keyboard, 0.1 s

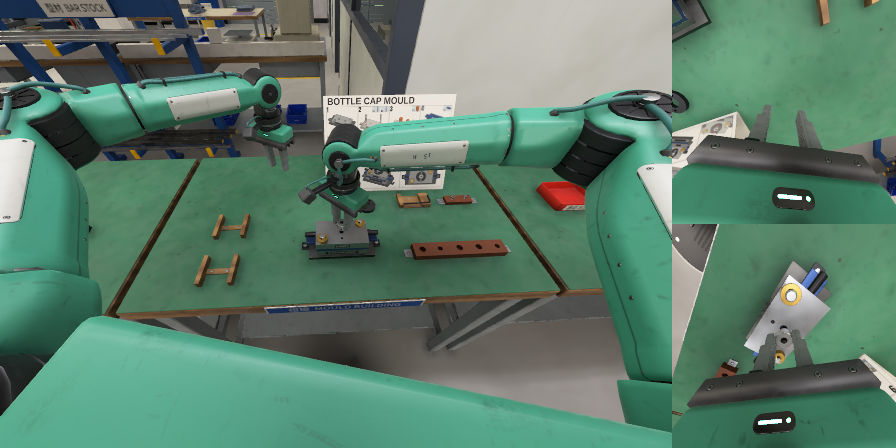R 15 439 374, 0 100 0, -74 0 67, 25. L -173 407 577, 0 100 0, -89 0 46, 37. Camera 543, 0 77 64, 100 0 0

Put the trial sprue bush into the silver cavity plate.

R> f3 k1 x24
